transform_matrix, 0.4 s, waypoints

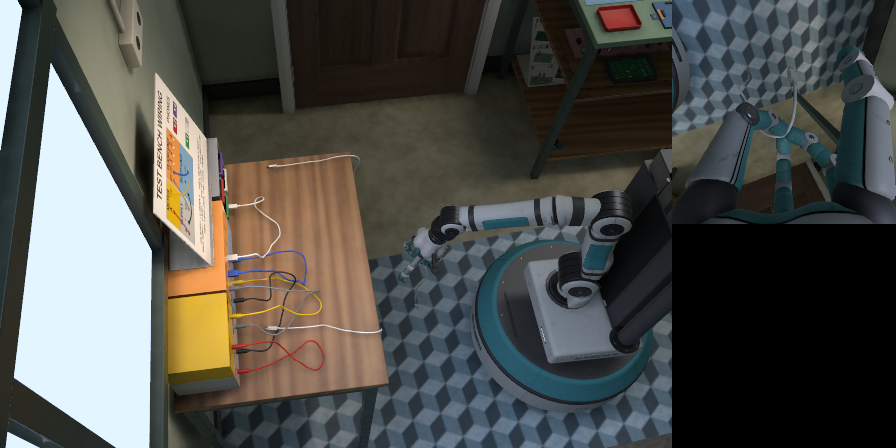R 540 -115 536, 30 -7 -95, 48 -85 21, 0, tips 0 -7 133, 90 -29 145, 5 7 134, -6 7 134, -89 -29 145. Base. Camera 878 781 2360, -5 -49 -87, -99 11 0
matrix: 0.827 0.477 0.298 0.540 0.517 -0.853 -0.068 -0.115 0.222 0.210 -0.952 0.536; gripper: 0.000; thumb: 0.000 -0.007 0.133; index: 0.090 -0.029 0.145; middle: 0.005 0.007 0.134; ring: -0.006 0.007 0.134; little: -0.089 -0.029 0.145
base: 0.000 0.000 0.000

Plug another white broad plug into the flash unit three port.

matrix: 0.826 0.479 0.296 0.540 0.519 -0.852 -0.069 -0.115 0.219 0.210 -0.953 0.538; thumb: 0.000 0.008 0.120; middle: -0.004 -0.006 0.122; ring: 0.004 -0.005 0.122
